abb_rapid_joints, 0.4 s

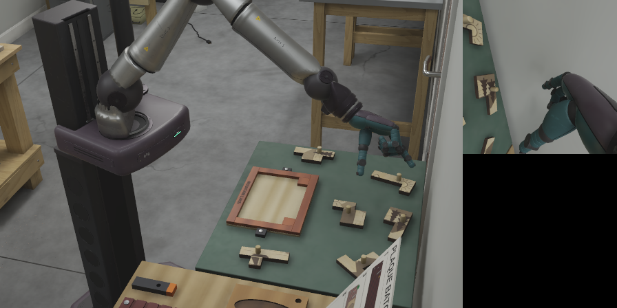R joints -36 41 -25 86 -46 2 13, 713 161 164, 48 -46 -75, 72 69 5, 72, tips 15 -12 123, 16 106 124, 6 44 75, -10 40 67, -21 39 59. Torso joints 700. Base. Camera 1142 -951 982, -51 66 -55, 81 59 -5
MoveAbsJ [-36.1,41.3,-24.6,86.5,-45.9,2.5,13.1], vmax, fine, tool0;
g_MoveTo 72.0;
Set_thumb [15.1,-12.3,123.0];
Set_index [15.5,105.5,123.8];
Set_middle [5.9,43.9,74.8];
Set_ring [-10.2,40.3,66.7];
Set_little [-21.1,38.8,59.4];
Set_torso [700.2];
Set_base [0.0,0.0,0.0];

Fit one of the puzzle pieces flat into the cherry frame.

MoveAbsJ [-37.4,42.0,-25.0,85.8,-46.1,1.5,12.7], vmax, fine, tool0;
g_MoveTo 71.9;
Set_thumb [14.9,-12.0,123.1];
Set_index [15.5,105.6,124.0];
Set_middle [5.9,43.5,75.1];
Set_ring [-10.2,40.4,66.1];
Set_little [-20.8,38.8,59.4];
